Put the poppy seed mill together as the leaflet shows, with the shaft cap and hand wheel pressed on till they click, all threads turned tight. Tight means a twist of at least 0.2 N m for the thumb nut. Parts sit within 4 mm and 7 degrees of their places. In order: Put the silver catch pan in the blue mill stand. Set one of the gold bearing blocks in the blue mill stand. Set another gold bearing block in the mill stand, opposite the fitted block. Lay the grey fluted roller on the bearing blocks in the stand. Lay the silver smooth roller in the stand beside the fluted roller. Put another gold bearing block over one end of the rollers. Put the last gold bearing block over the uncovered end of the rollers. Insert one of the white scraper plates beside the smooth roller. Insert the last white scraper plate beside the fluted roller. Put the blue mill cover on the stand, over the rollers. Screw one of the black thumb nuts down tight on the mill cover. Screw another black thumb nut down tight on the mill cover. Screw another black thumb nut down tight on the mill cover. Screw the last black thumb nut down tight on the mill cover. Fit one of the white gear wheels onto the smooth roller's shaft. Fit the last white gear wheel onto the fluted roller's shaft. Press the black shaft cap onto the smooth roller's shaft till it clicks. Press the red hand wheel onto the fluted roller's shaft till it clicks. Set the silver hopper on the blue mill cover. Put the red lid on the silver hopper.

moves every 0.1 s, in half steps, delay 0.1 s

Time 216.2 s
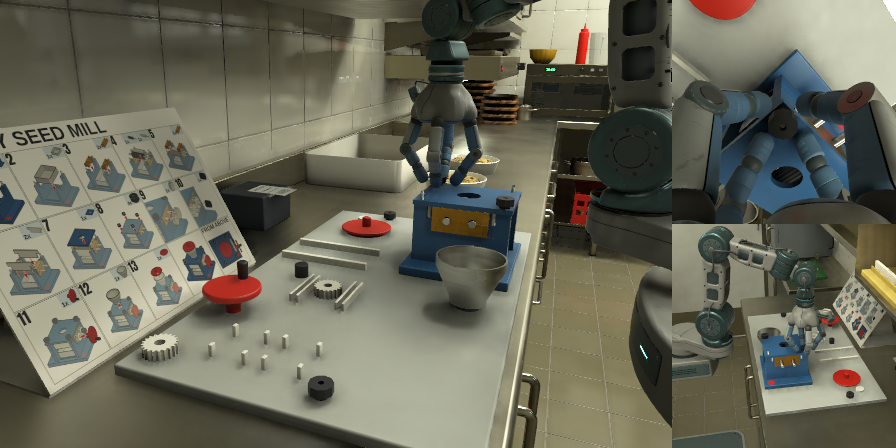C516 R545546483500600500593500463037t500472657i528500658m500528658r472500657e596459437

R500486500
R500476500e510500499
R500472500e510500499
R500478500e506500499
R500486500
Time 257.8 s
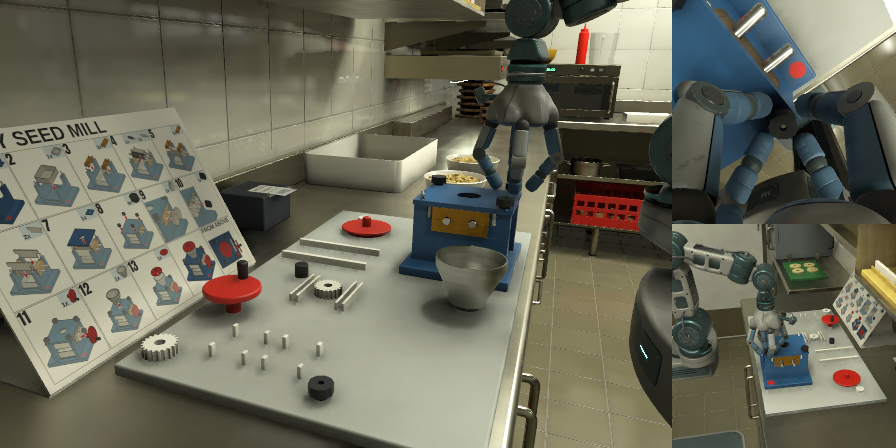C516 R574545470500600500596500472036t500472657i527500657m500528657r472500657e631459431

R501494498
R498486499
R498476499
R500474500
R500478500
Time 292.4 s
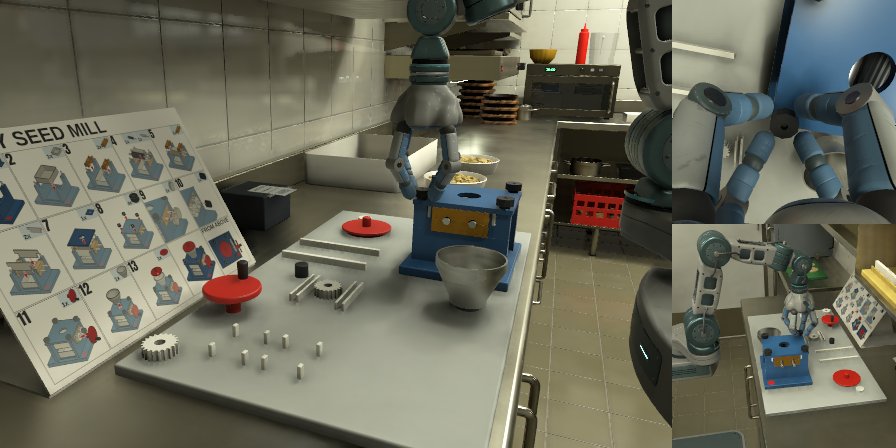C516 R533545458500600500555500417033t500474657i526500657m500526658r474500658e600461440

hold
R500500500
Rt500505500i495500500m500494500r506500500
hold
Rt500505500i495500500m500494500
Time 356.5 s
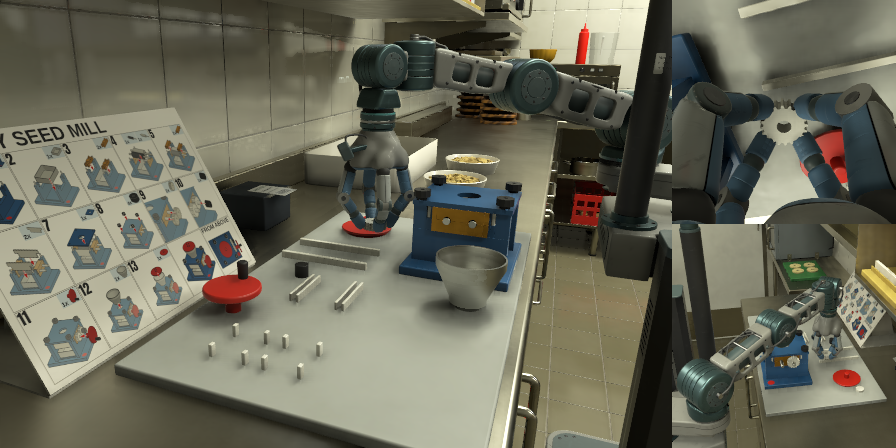C516 R518565481500600500484500599031t500475656i525500657m500525657r475500657e583508500

B562500501
B558500501
B552500501
B544500500
B535500500
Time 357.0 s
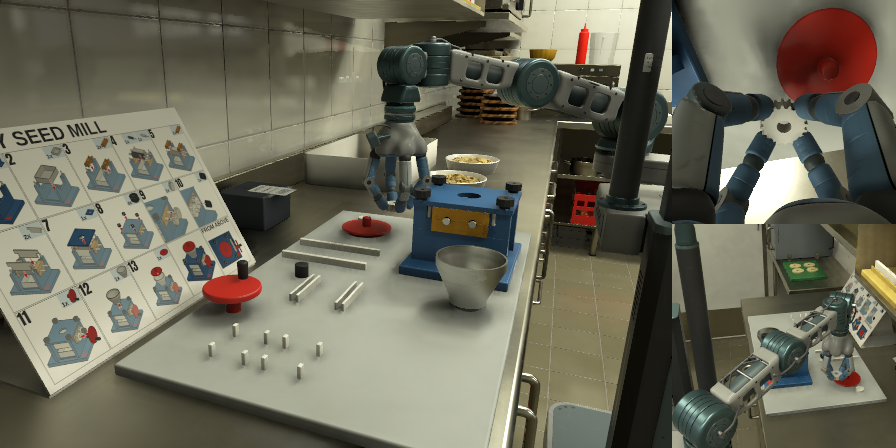C516 R531565513500600500484500599031t500475656i525500657m500525657r475500657e598508535

B526500500
B515500500
hold
hold
hold
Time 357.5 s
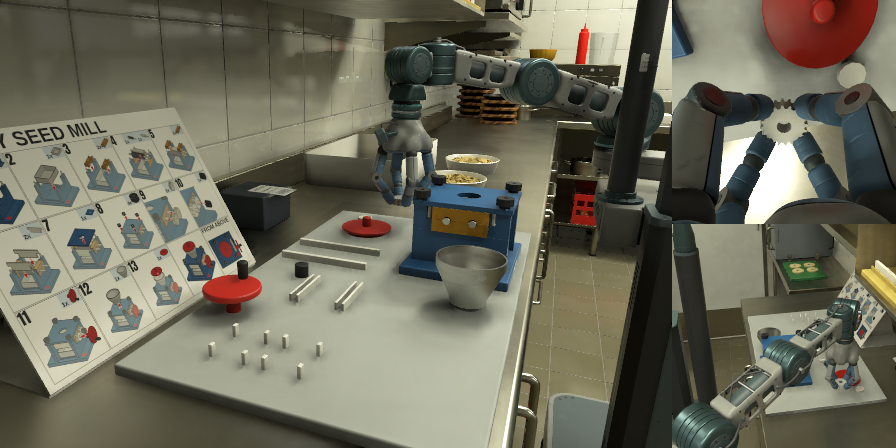C516 R534565519500600500484500599031t500475656i525500657m500525657r475500657e601508542

hold
hold
hold
R512496493500498500500
R526490486500496500500
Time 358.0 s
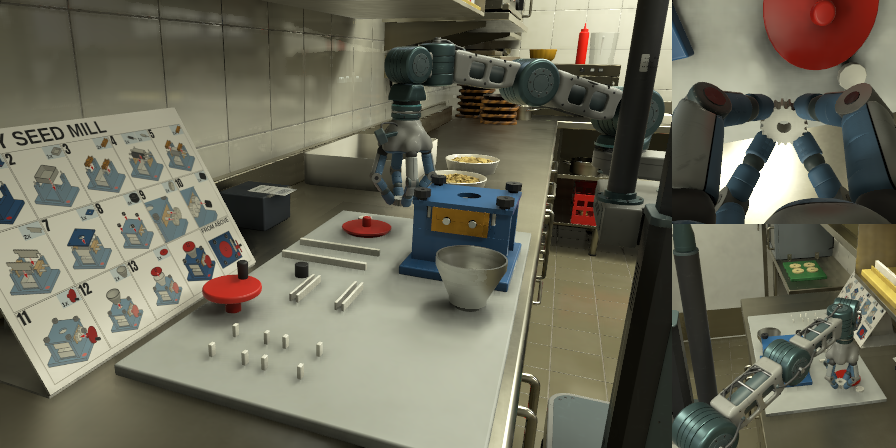C516 R534565519500600500484500599031t500475656i525500657m500525657r475500657e601508542

R551480473500490500500
R571474460500486500500
R586468453500484500500
R592468450498484499500
R587470451493484503500t500515493m501473485r527500485
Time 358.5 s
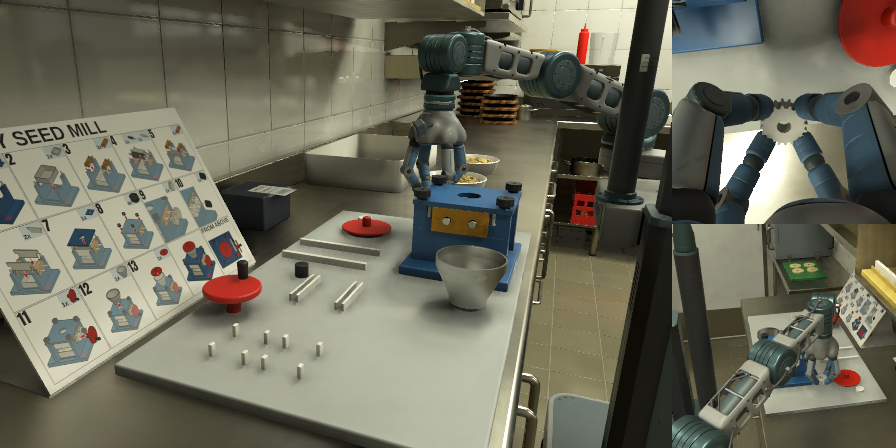C516 R550559510499600500473500596031t500475656i525500657m500525657r475500657e611504542

R575478458487486506500
R555488471473490511500
R535500482459494516500e573482557
R524506492449498519500
R519508493446500520500
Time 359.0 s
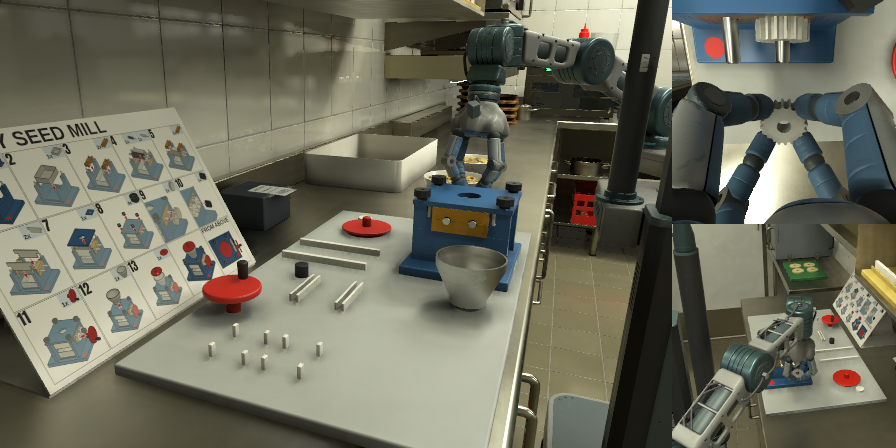C516 R565555501489597478464517592031t500475657i525500657m500525657r475500657e630497548

R515508491445500522500
R514510493444498523500
R513508494441498524500e560540539
R513508494441500524500
R512510493443500525500
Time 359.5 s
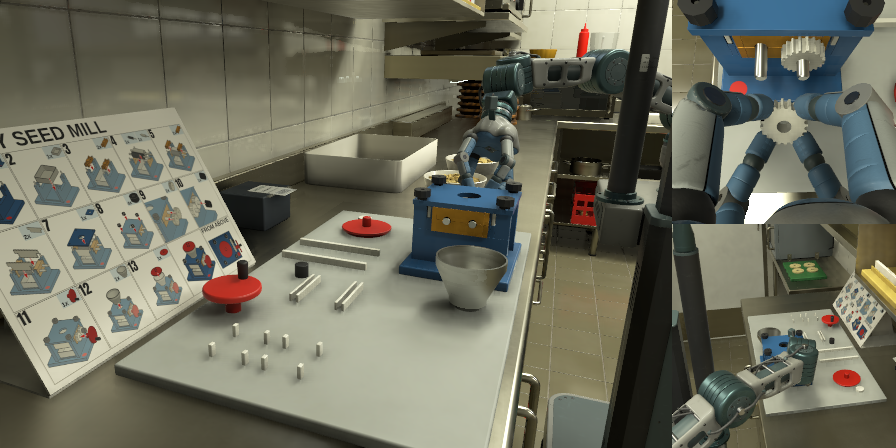C516 R568557497469567433455552573031t500475657i525500657m500525657r475500657e652505561

R513510492444500523500
R512508493444498523500
R510508492444498523500
R508508491447500523500e495586516
R506506487454502520500
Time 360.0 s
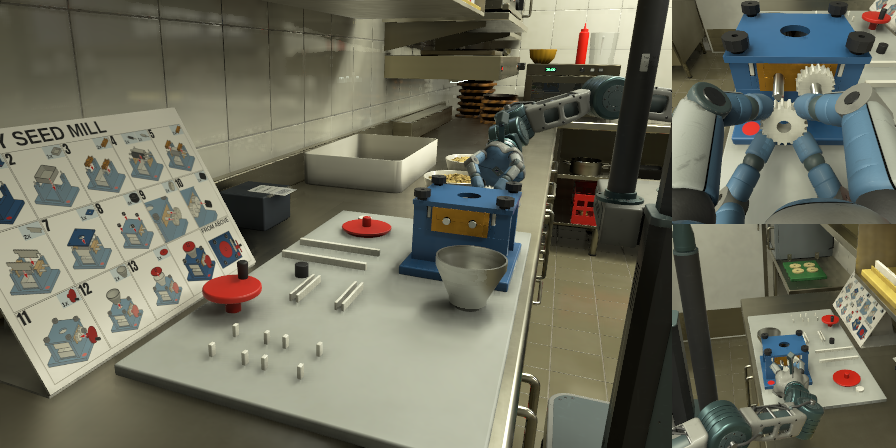C516 R571558494461526412443568545031t500475657i525500657m500525657r475500657e655517565

R500504486466502516500
R497502483476500511500
R495502485487500506500
R497500491493500503500
hold
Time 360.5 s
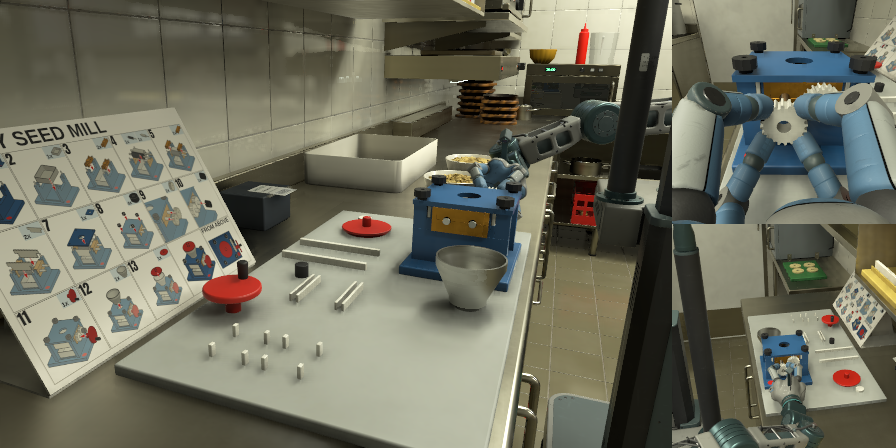C516 R571558490459501409436571530031t500475657i525500657m500525657r475500657e652531566

hold
R500500500
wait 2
R499500497
R497498493
R495498490
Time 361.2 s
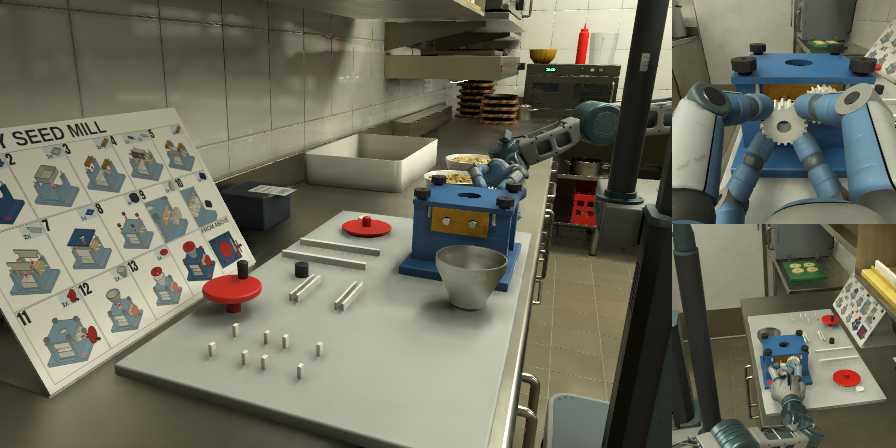C516 R570558489459500409436571529031t500475657i525500657m500525657r475500657e652532566

R493498488
R495500490
R497500491
hold
hold
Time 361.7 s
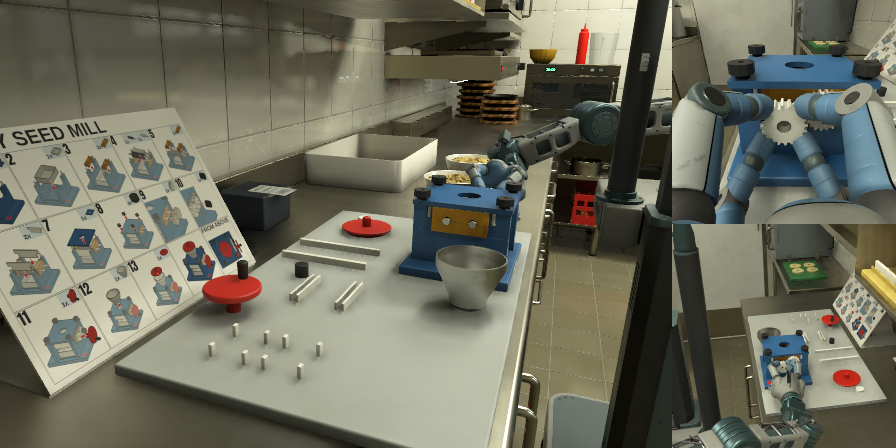C516 R569558486459500409436571529031t500475657i525500657m500525657r475500657e650532564

hold
hold
R497500493
R494498487t500515494i473499485m501473485r527499484
R491498480i473499485m501473485r527499484
R489500476i473499485m501473485r527499484
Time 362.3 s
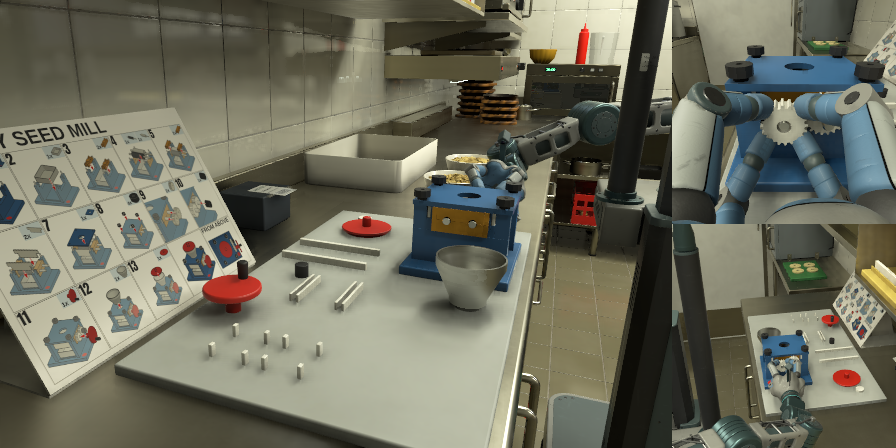C516 R568557485459500409436571529031t500475657i525500657m500525657r475500657e649531564

R491500480i473499485m501473485r527499485
R496500488i473499485m501473485r527499485
Ri473499485m501473485r527499485
Ri473499485m501473485r527499485
Ri473499485m501473485r527499485
Ri473499485m501473485r527499485
Ri473499485m501473485r527499485
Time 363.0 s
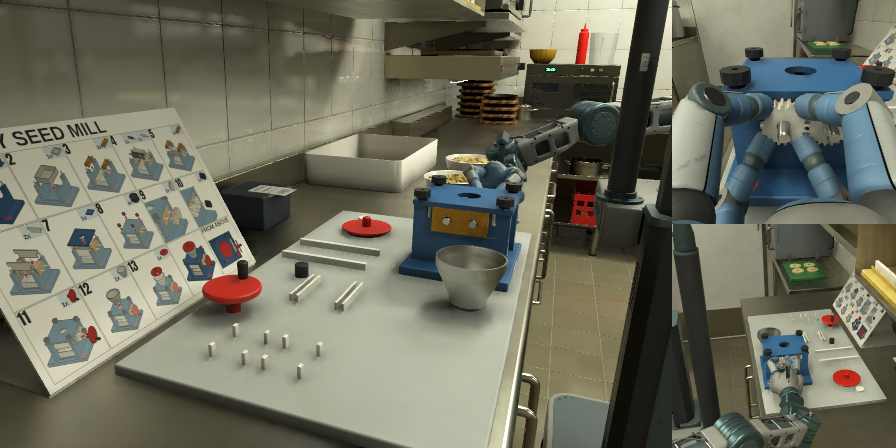C516 R567558481459500409436571529031t500474657i525500657m500525657r475500657e648531562

Ri473499485m501473485r527499485
Ri473499485m501473485r527499485
Ri473499485m501473485r527499485
Ri473499485m501473485r527499485
Ri473499485m501473485r527499485
Ri473499485m502473485r527499485
Ri473499485m502473485r527499485
Ri473499485m502473485r527499485
Ri473499485m502473485r527499485
Ri473498485m502473485r527499485
Ri473498485m502473485r527498485
Ri473498485m502473485r527498485
Ri473498485m502473485r527498485
Ri473498485m502473485r527498485
Ri473498485m502473485r527498485
Ri473498485m502473485r527498485
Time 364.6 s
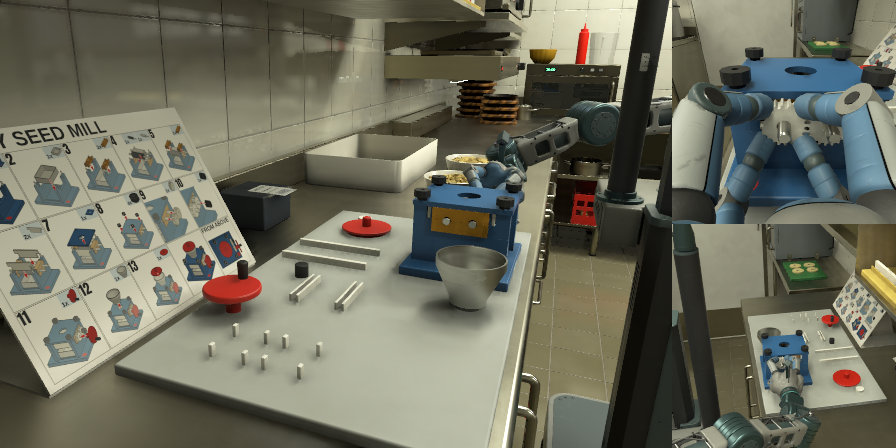C516 R567558481459500409436571529031t500474657i525500657m500525657r475500657e648531562

Ri473498485m502473485r527498485
Ri473498485m502473485r527498485
Ri473498485m502473485r527498485
Ri473498485m502473485r527498485
Ri473498485m502473485r527498485
Ri473498485m502473485r527498485
Ri473498485m502473485r527498485
Ri473498485m502473485r527498485
Ri473498485m502473485r527498485
Ri473498485m502473485r527498485
Rt500513495i475498487m502475487r524498487
Rt500506498i488499495m501488495r511499495
Rt500499500i501500500m500501500r499500500
Rt500498500i503500500m500503500r498500500
Rt500496500i504500500m500504500r496500500
hold
Ri503500500
hold
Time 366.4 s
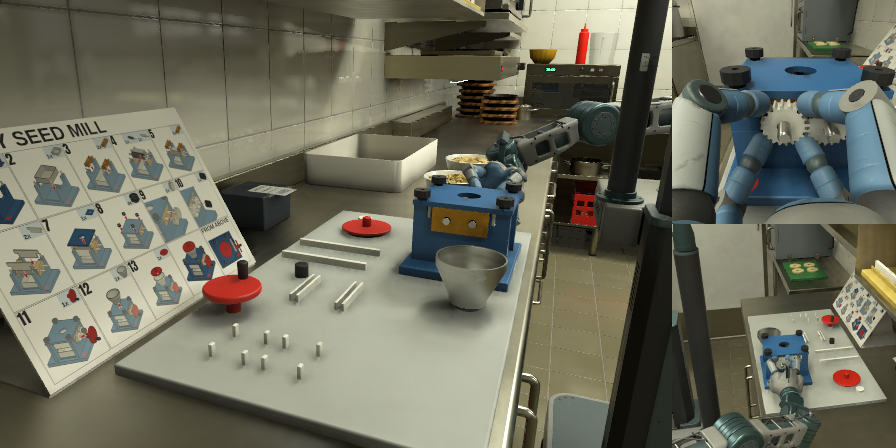C516 R567558481459500409436571529040t500470657i529500657m500529658r471500657e648531562

Ri502500500
R502500504
R503500509
R511500524i501500500m500502500r499500500e512508510
R518500538t500499500
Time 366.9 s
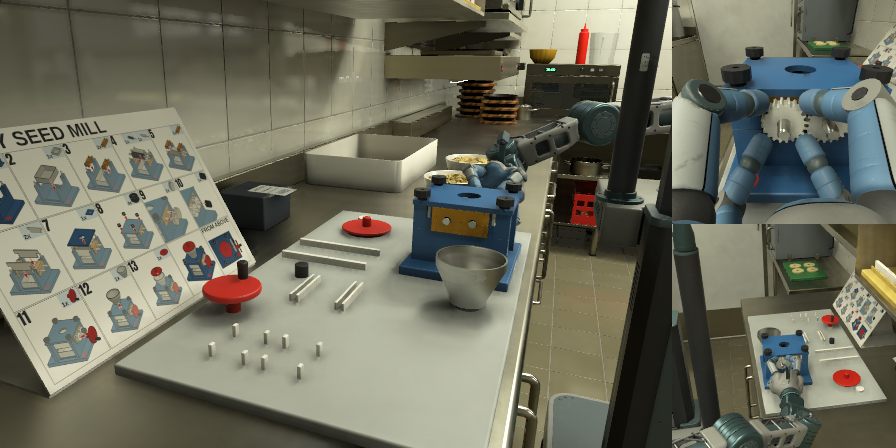C516 R567558483459500409436571529041t500470657i531500657m500529658r470500657e648531562

R520498542r498500500
R516496534
R509502520
hold
hold
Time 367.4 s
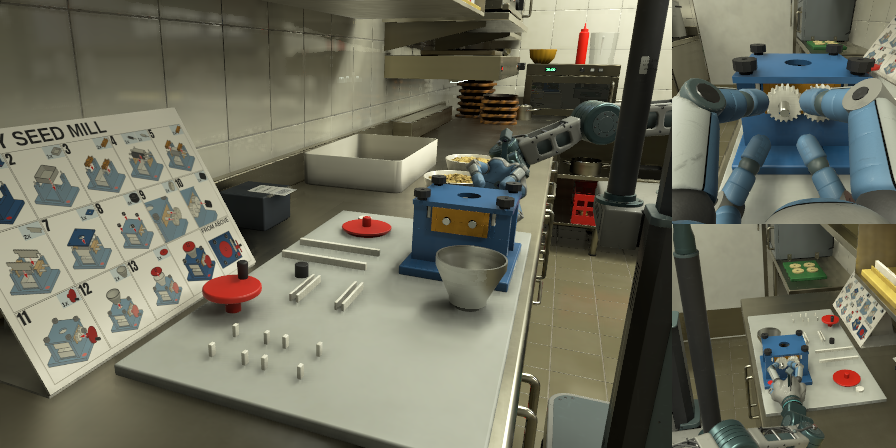C516 R571557491459500409436571529043t500469657i532500657m500531658r468500657e652531566

R500500500
hold
hold
hold
R499500502
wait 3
R503500502i499500500m500498500r501500500
R505500508503500499500t500505498i492500497m500491497r508500497
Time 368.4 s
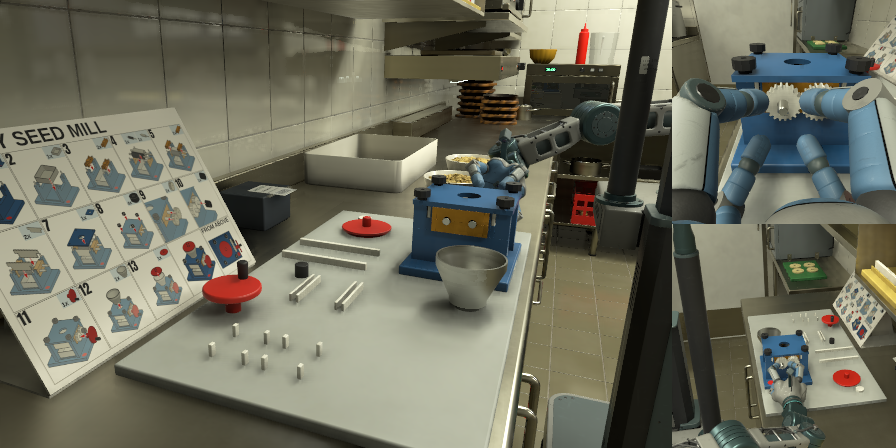C516 R571558491459500409436571529044t500469657i532500657m500531658r468500657e652532567

R505498515510500495500t500504500i496500500m500496500r504500500
R504496519518500490500t500505498i492500497m500491497r508500497
R501496517529500488500t500501501i500500501m500502501r500500501
R497496515540500483500t500504499i493500498m500493498r506500498
R492492512546500480500t500497501i503500501m500503501r497500501
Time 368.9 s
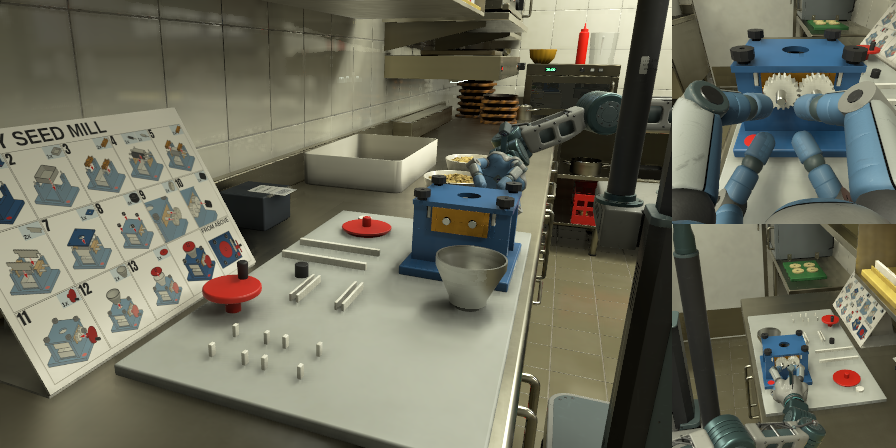C516 R572558495459518410441569541032t500474656i525500656m500524656r475500656e656520567

R491492511550500478500t500504499i494500498m500493498r506500498e504432483
R489492510551500476500t500498501i504500502m500505502r496500502e495438482
R487490508552502475500t500499501r497500502e480446480
R487490508554500476500
R486490507553500477500
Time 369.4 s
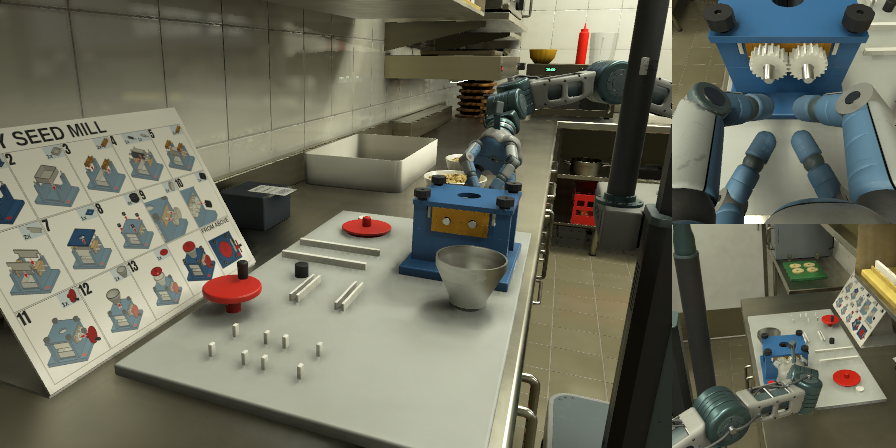C516 R569557498467559426453557567032t500474657i525500657m500525657r475500657e654507563

R486490507553500477500m500501500
R487490506553500477500
R488490504553500477500
R486492503553500477500
R483492508550502478500
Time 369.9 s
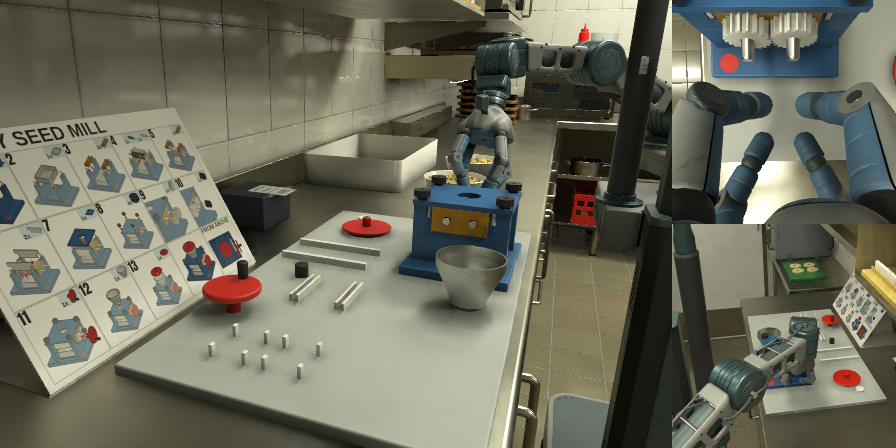C516 R566555502485593467463526589036t500473657i527500657m500527658r473500658e635496553

R478494512546504480500
R466498526536508485500
R455506540527514489500
R440512559514522493500
R428516570507526497500
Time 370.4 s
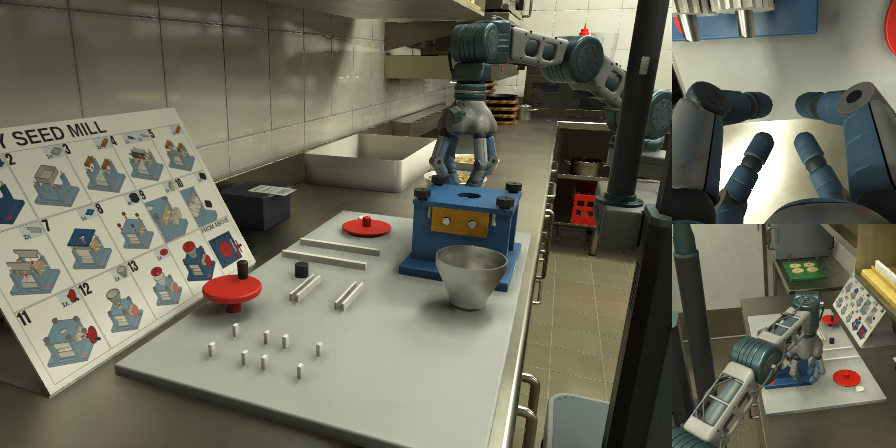C516 R558555510500600498473502596036t500473657i527500657m500527657r473500658e619498545

R424518577502526501500
R421518577501526503500
R421518577501528503500
R422518576501528503500
R429516568501524503500
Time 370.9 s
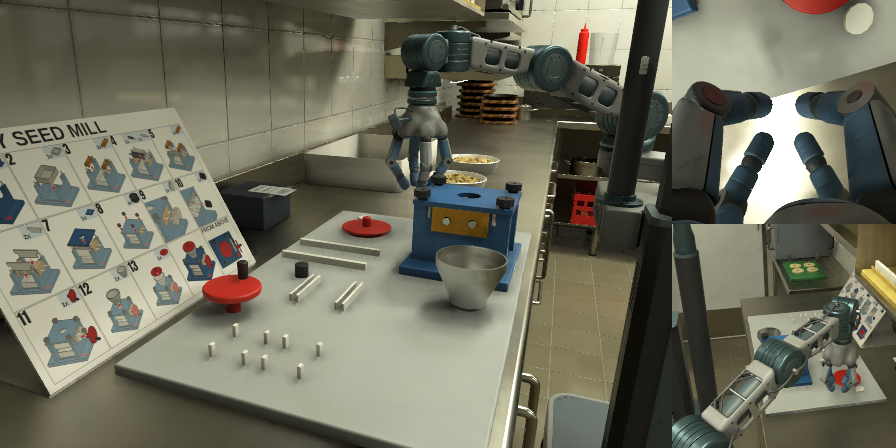C516 R539560531501600500499500600036t500473657i527500657m500527657r473500658e605502550

R441512557501520503500
R457508541501514503500
R469504525501508503500
R483502511502504501500
hold
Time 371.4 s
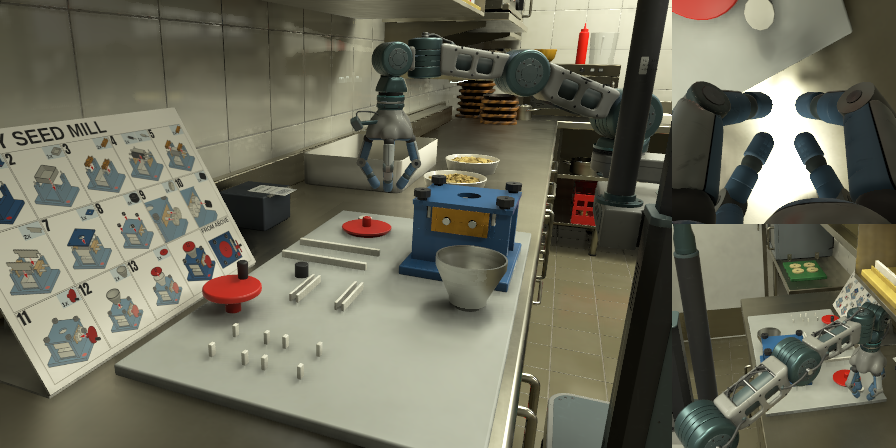C516 R527562543501600499513500599036t500473657i527500657m500527657r473500658e598504549

hold
hold
hold
B495500500
B487500500
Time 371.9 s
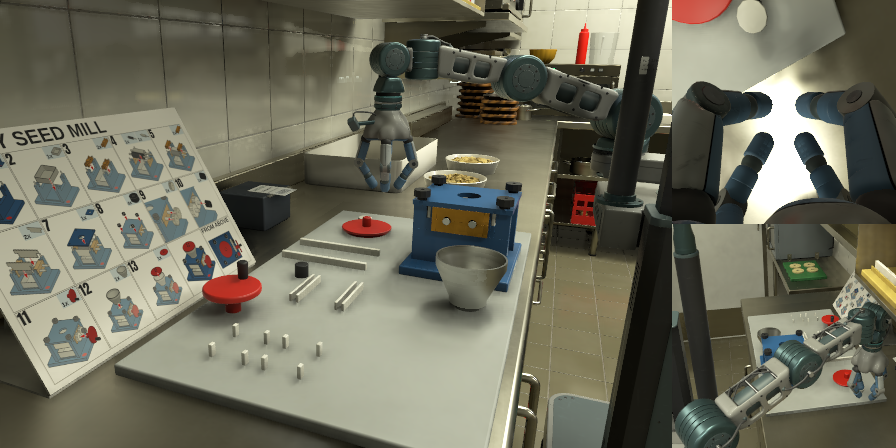C516 R527562543501600500513500599036t500473657i527500657m500527657r473500658e597506549

B477500500
R499500497 B468500500
B459500499
B452500499
B446500499
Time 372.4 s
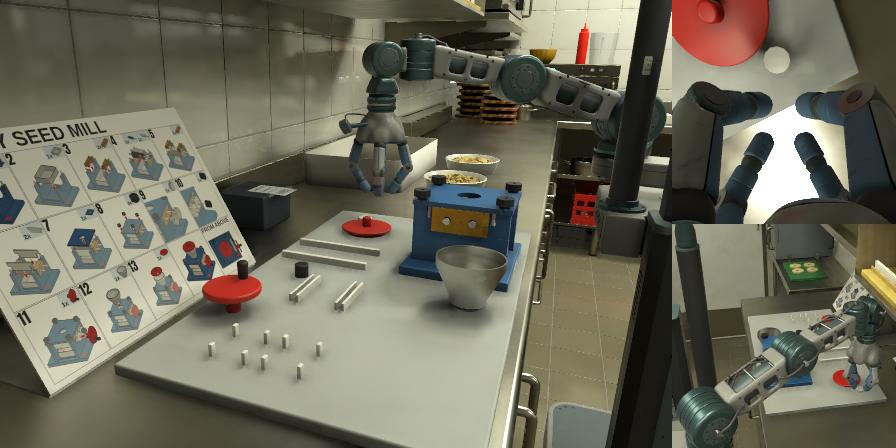C516 R520562527500600500513500599036t500473657i527500657m500527657r473500658e590506531

B441500499
B436500499
B433500499
B433500499
B433500499
